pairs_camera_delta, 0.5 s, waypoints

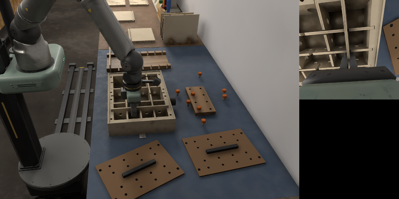R -61 51 1008, -1 80 60, 12 60 -79, 5. Base. Camera 1458, 1 -80 -60

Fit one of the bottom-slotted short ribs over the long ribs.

position x=+0 y=+4 z=+3 rotation rx=+0.1 ry=+0.0 rz=+0.0 grip=-5 | base forward=+0 left=+0 turn_left=+0.0
